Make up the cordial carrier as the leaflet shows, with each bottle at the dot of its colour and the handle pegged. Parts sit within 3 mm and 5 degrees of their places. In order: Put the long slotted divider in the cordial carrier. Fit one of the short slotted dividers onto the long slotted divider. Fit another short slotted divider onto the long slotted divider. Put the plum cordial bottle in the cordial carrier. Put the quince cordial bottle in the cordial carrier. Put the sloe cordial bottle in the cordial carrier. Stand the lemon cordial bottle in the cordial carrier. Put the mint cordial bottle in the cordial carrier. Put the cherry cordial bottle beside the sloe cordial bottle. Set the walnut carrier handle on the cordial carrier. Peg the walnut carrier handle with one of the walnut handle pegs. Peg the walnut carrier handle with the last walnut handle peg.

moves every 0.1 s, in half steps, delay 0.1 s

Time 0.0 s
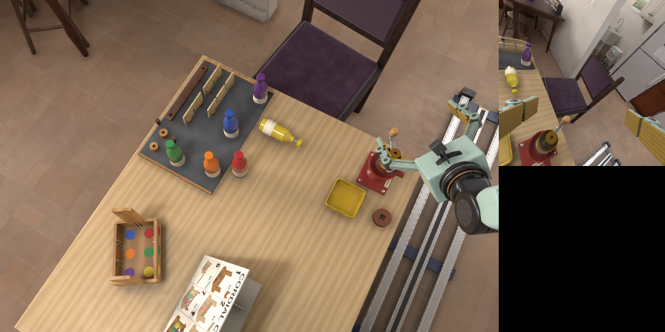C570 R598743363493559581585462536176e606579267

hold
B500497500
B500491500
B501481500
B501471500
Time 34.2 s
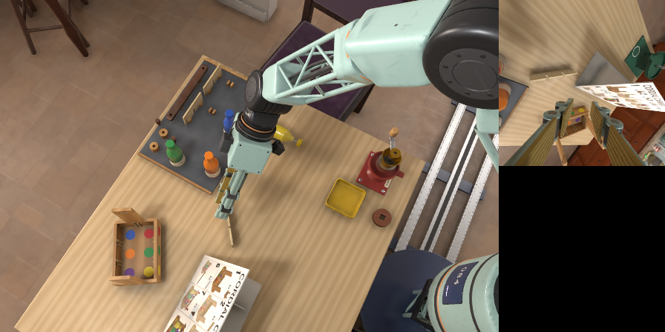C570 R477764316469581450506450414041e561599321

R500518500521470503500
R499518497521470503500
R500520500520470505500
R503518499519470504500
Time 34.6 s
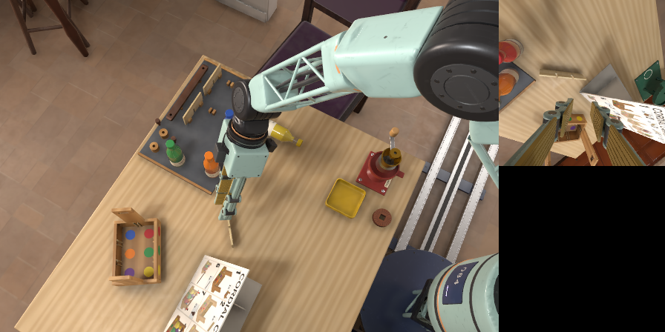C570 R477768316476587456529463411041e558600317

R500518500520470502500
R499518502520468502500
R500518500519468504500
R500520500519468504500
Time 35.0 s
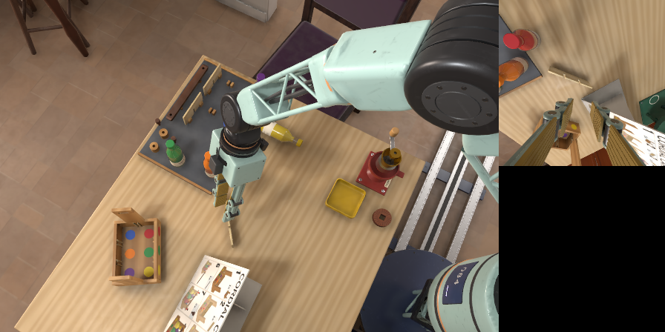C570 R477772316483591463550476417041e555601313

R500520500517468503500
R500520500517468503500
R500520500517468503500
R503520499518468501500
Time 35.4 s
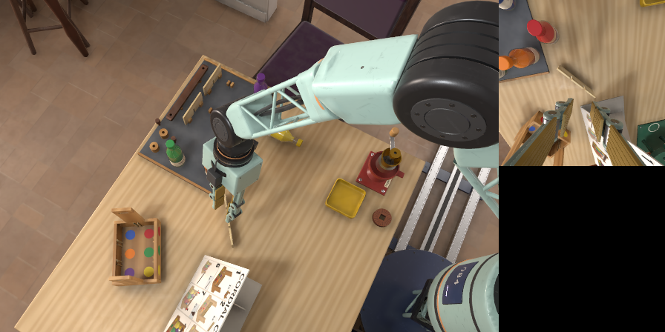C570 R477776317488595471570487430041e551602309

R500522500516468500500
R500522500515468502500
R499522502515466502500
R500522500515466502500
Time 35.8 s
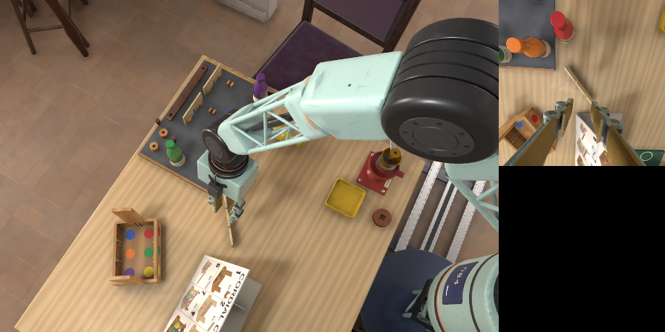C570 R477781317493597479585495448041e548604306

R500522500514466499500
R502522501513466501500
R500524500513466501500
R501526498513466501500
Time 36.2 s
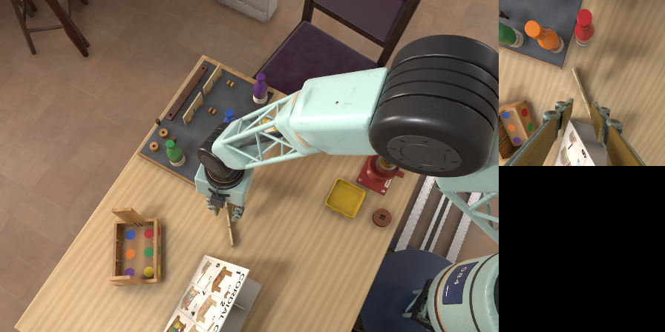C570 R477786317496599487596500472041e545606302

R500526500513466498500
R502528501513466498500
R498528499512468500500
R498526499509472501500
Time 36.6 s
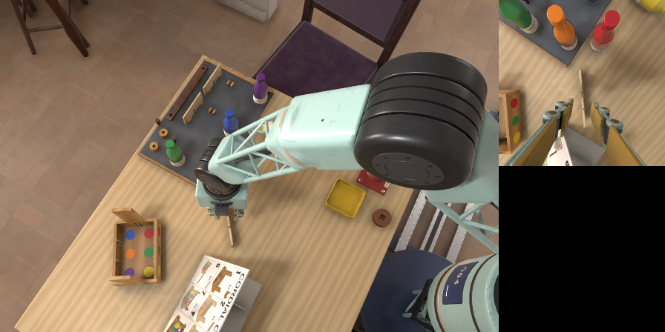C570 R478791317499600495600501498041e540609299

R500516500505482499500
R502506501503494499500
hold
hold
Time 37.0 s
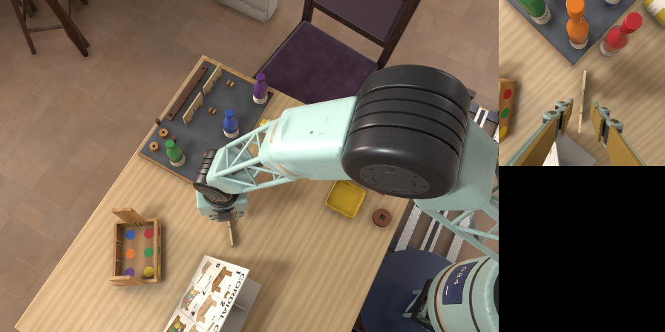C570 R477795317500600499599500512041e538611297

R500506500503494499500
R500510500503490499500
hold
R500504500500498500500
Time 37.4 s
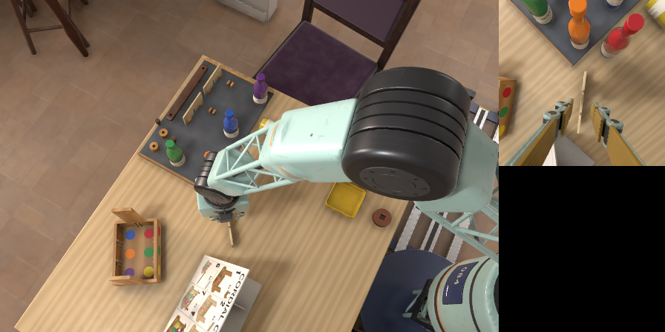C570 R478796317500600500599500516041e537612297

hold
hold
R500520500500500500480
R500540500
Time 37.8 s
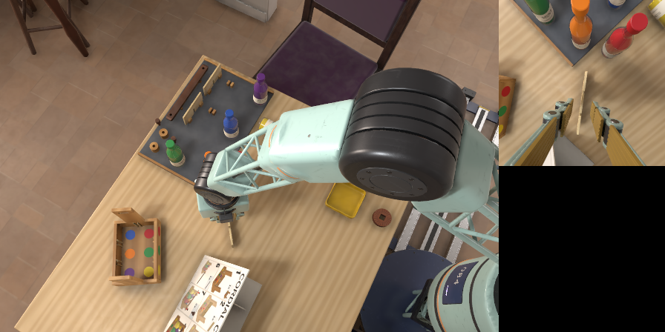C570 R478797317500600500599500517041e537612297

R499550502
R500542500502500501500
R500530500
R500522500
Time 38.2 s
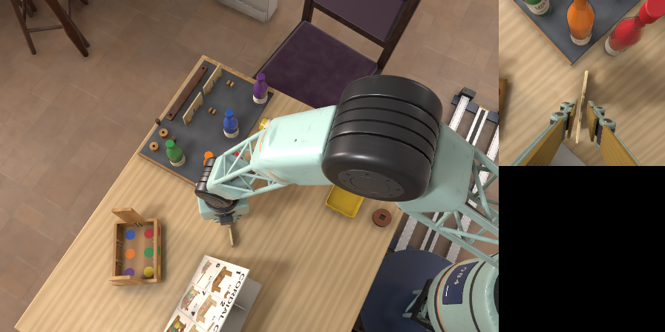C570 R477805317500600500599500517021e533618298

R500512500
hold
hold
R500498500500500500479
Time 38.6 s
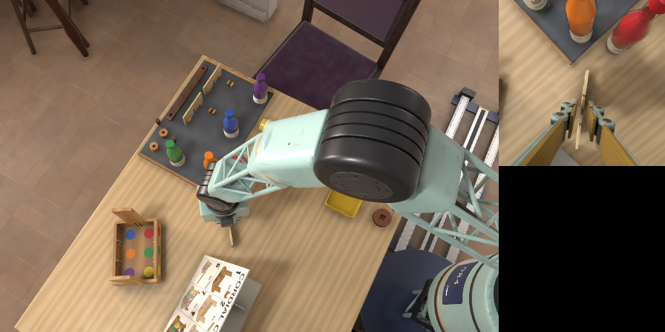C570 R477809317500600500599500517021e531621299

hold
hold
hold
hold
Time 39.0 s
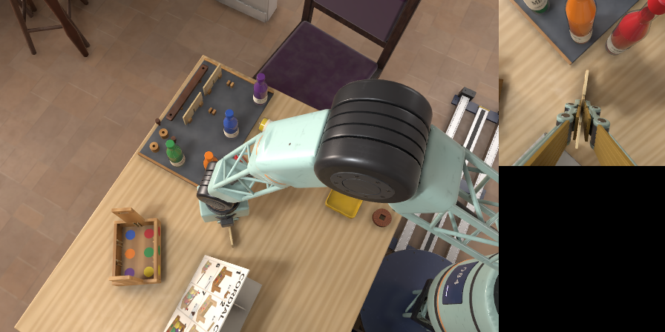C570 R477808317500600500599500517005e531620299

hold
hold
hold
R500484500
R500468500
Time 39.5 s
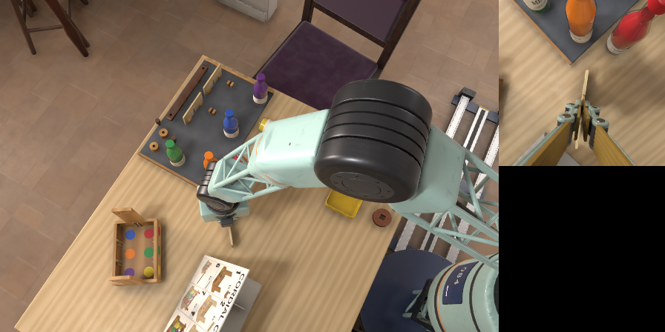C570 R477808317500600500599500517004e531620299

R502454501
R500448500
R498430499498496499500
R500412500
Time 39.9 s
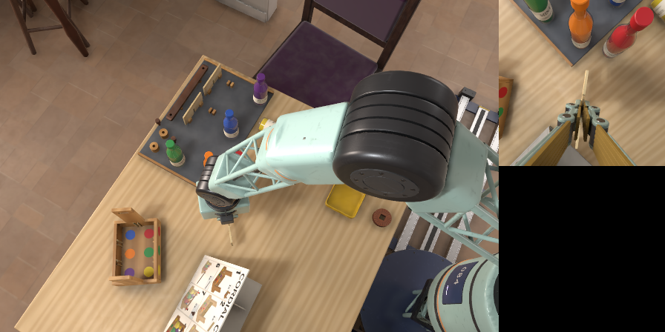C570 R478798317499600501599501517004e536614297

R500402500501494498500
R500402500501494498500
R501416498499496497500
R508432498499496497500
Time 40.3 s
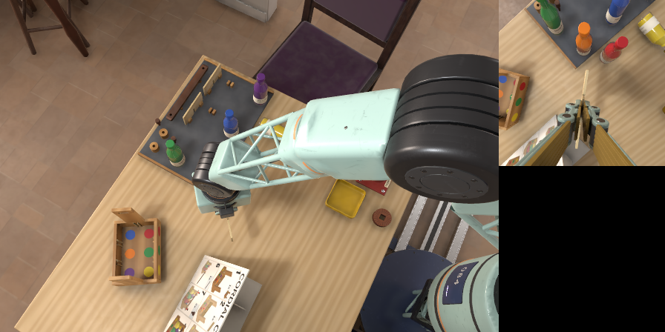C570 R478777317499600501598501521004e546601294

R523436493499494497500
R534430485498494499500
R535424476498494499500
R527428469499494497500
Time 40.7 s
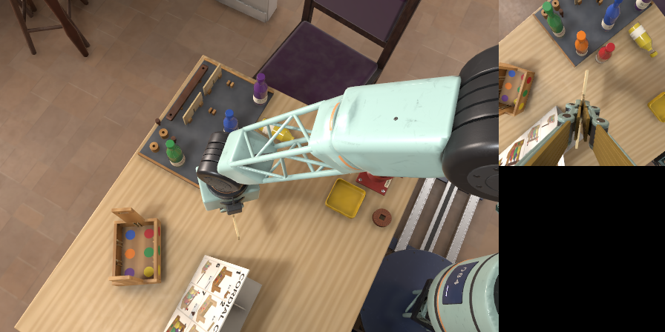C570 R483762315498600501597501525004e556590290

R505444464500494496500
R482464459
R451490457498494496500
R428508456498492499500
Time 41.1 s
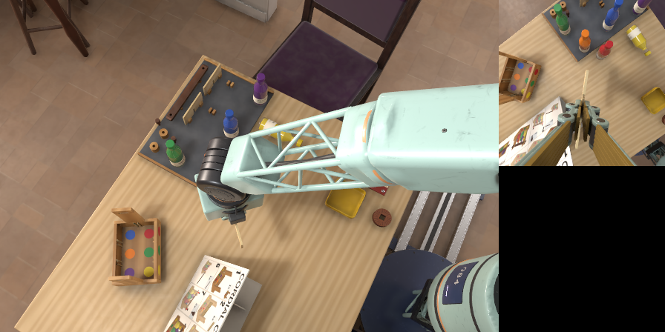C570 R482751306499600501596500529004e564583284

R415528460498492499500
R411538462499492502500
R405546468500492504500
R408548472500492504500
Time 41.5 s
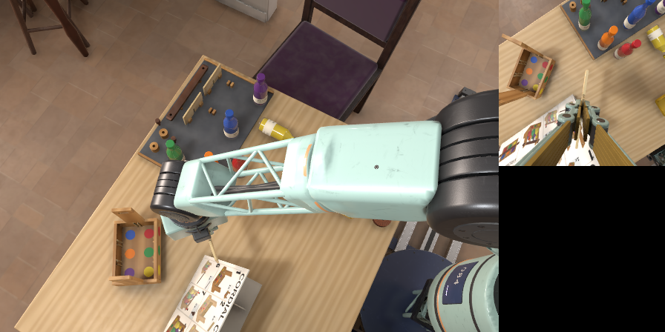C570 R464757298502600501594498535004e551592279

R407550476499492506500
R408552479499492506500
R408554483500492507500
R407558485501494505500
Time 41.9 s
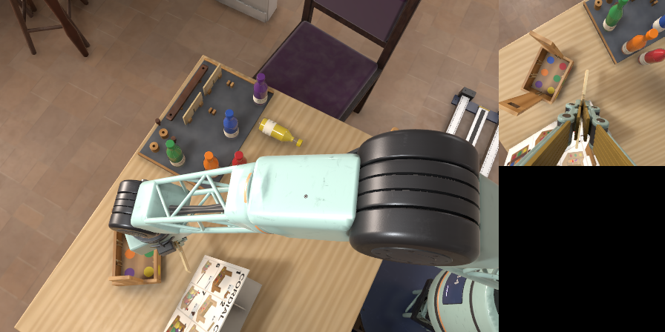C570 R445767293502600500592498540004e536608277

R408558488500494507500
R409556493500494507500
R415554499499494506500
R422550503499494506500
